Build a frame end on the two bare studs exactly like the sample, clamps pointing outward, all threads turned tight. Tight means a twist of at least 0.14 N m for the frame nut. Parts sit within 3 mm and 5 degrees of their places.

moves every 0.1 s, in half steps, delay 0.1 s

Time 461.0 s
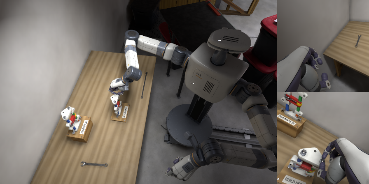C556 R454743407491599487403494522006t517532606i519561609m507545563r489542556l478542551e479701492 L528721292472593523571504571014t517474607i517432608m506457574r490460566l478461560e639703296

Rm500499505r500500503l501498502
Ri499501499m500498507r500499504l501498503
Rm500498508r500498507l501498506
Rt501500500m499500506
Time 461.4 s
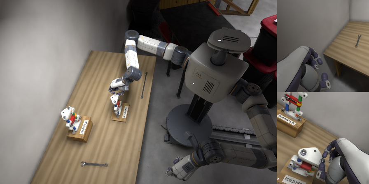C556 R454743407491599487403494522007t517531606i518563608m507543568r490541559l479540554e479701492 L528721292472593523571504571014t517474607i517432608m506457574r490460566l478461560e639703296

Rm499501505r500500504
Rr500500502l500500502
Ri500499500r500500502l500500502
hold
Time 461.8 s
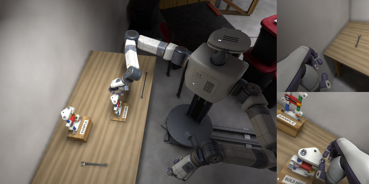C556 R454743408491599487403494522008t518531606i518564608m506543574r490541564l478539558e479701492 L528721292472593523571504571014t517474607i517432608m506457574r490460566l478461560e639703296

Rr500500502
hold
R500500500500492500500
R500500500500484500500
R498500502500474500500
R498500502500466500500
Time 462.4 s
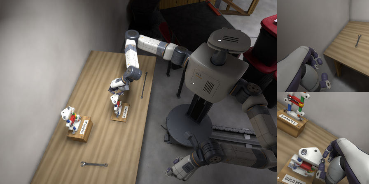C556 R454743407492599486401494515008t518531606i518564608m506543574r490540566l478539559e481702495 L528721292472593523571504571014t517474607i517432608m506457574r490460566l478461560e639703296

R498500500500460500500
R500500500500460500500
R500500500500460500500
R498500500500460500500
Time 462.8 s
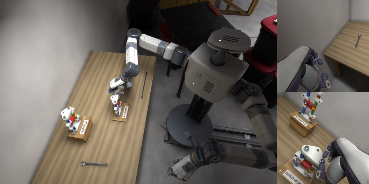C556 R454743408496599485401494489008t518531606i518564608m506543574r490540566l478539559e485705502 L528721293472593523571504571014t517474607i517432608m506457574r490460566l478461560e639703296

R498500500500458500500
R498500500500460500500
R500500500500460500500
R498500500498460498500
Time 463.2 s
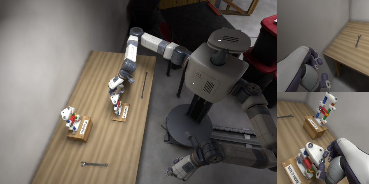C556 R454743407501599485408495461008t518531606i518564608m506543574r490540566l478539559e488707507 L528721293472593523571504571014t517474607i517432608m506457574r490460566l478461560e639703296

R498500500498458500500
R498500500500458500500
R500500498500460500500
R500500498500462500500
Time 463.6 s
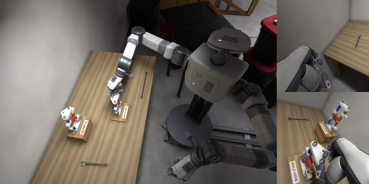C556 R454743407505599485421495439008t518531606i518564608m506543574r490540566l478539559e490708510 L528721293472593523571504571014t517474607i517432608m506457574r490460566l478461560e639703296

R500502500500466500500
R498500500500470500500
R498500500500478500500
R500500498500484500500
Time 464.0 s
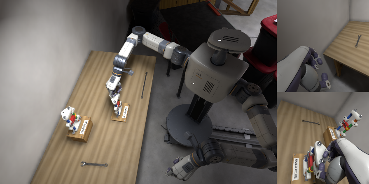C556 R454743407508599487437495422008t518531606i518564608m506543574r490540566l478539559e491708511 L528721292472593523571504571014t517474607i517432608m506457574r490460566l478461560e639703296

hold
hold
hold
R500500502t500505500i501495500
hold
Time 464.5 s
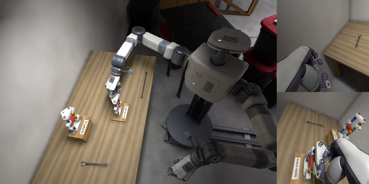C556 R454743407509599488443495418007t518531606i518564608m506543574r490540566l478539559e490708510 L528721292472593523571504571014t517474607i517432608m506457574r490460566l478461560e639703296

Ri501495500
Rt500497500i501495500
R500500500498512500500t500500498i500496498
R500500500498524500500t501509495i502490494m500500498r500500497l501500498
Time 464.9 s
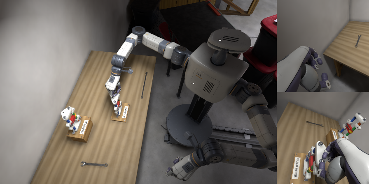C556 R454743407509599487443495418003t518533607i519559609m506544574r490540566l478539559e491708511 L528721292472593523571504571014t517474607i517432608m506457574r490460566l478461560e639703296

R502500502500530500500t502517491i503485489m501500497
R502498502500530500500t502518490i503483488r500500497l501500497
R502500502500532500500t502519489i503481487m500500497r500500497
R502500502500532500500t504519489m500500497l501500498
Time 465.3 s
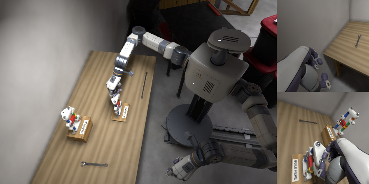C556 R454743407506599485428494431001t516535606i519558609m507544571r490540563l479539557e491708511 L528721292472593523571504571014t517474607i517432608m506457574r490460566l478461560e639703296

R500500502500532500500i504480486m500500497r500500497l501501498
R500502502500530500500m500500497r500500497l500500498
R500502504500520500500
Rm500500497r500501497l500500498
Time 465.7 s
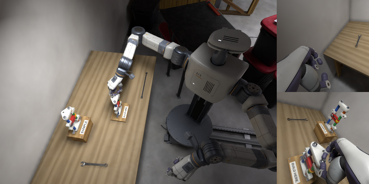C556 R454742407503599484415494448001t514535606i518559609m506544567r490540560l479540554e490707509 L528721292472593523571504571014t517474607i517432608m506457574r490460566l478461560e639703296

R498502504
Rm500500497r500501498l500501498
hold
R500500502500500500500m500501498r500501498l500501499
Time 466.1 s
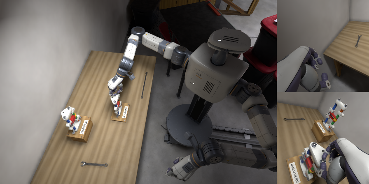C556 R454742407503599484414494449001t514535606i518559609m506544564r490541557l478540552e489707509 L528721292472593523571504571014t517474607i517432608m506457574r490460566l478461560e639703296

hold
hold
hold
Rt505512494i503487492r500501500l500501500
R498502504t501502499i501497499r499500500l500501500
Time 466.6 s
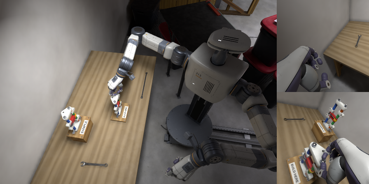C556 R454742407503599484414494449002t515535606i520558609m506545563r490542556l478541551e490707509 L528721292472593523571504571014t517474607i517432608m506457574r490460566l478461560e639703296

R500502502502502500500t499498500i498502500r500499500l500499500
Rt498495500i494505501r500499500l500499500
Rt498494501i497505500
Rt499497500
